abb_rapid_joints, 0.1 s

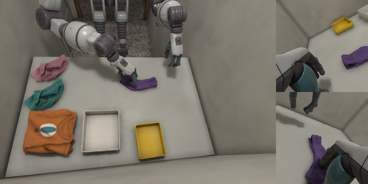R joints 32 21 -42 109 33 -67 -4, 569 59 38, 4 5 -100, 62 78 6, 58, tips 21 19 154, 30 97 155, 6 97 154. L joints 6 19 6 131 11 -90 18, 510 320 113, 0 0 -100, -98 -21 0, 42, tips 21 -27 153, 30 -89 155, 6 -89 155. Torso joints 549. Base. Camera 1018 -44 822, -40 18 -90, 15 98 13
T_ROB_R: MoveAbsJ [32.0,21.5,-42.2,108.7,33.4,-67.4,-3.7], vmax, fine, tool0;
T_ROB_R: g_MoveTo 57.9;
T_ROB_R: Set_thumb [21.4,18.8,153.6];
T_ROB_R: Set_index [29.5,97.1,154.6];
T_ROB_R: Set_middle [5.6,97.0,154.4];
T_ROB_L: MoveAbsJ [6.2,18.5,5.7,131.0,10.5,-90.2,17.5], vmax, fine, tool0;
T_ROB_L: g_MoveTo 41.6;
T_ROB_L: Set_thumb [21.2,-27.1,153.3];
T_ROB_L: Set_index [29.8,-89.0,154.9];
T_ROB_L: Set_middle [5.8,-89.1,154.8];
Set_torso [549.1];
Set_base [0.0,0.0,0.0];

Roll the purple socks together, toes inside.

T_ROB_R: MoveAbsJ [31.5,21.5,-42.5,107.9,33.0,-66.1,-4.2], vmax, fine, tool0;
T_ROB_R: g_MoveTo 58.3;
T_ROB_R: Set_thumb [21.6,19.2,153.6];
T_ROB_R: Set_index [29.5,97.0,154.6];
T_ROB_R: Set_middle [5.6,97.1,154.4];
T_ROB_L: Set_thumb [21.2,-27.2,153.2];
Set_base [0.2,0.0,0.0];
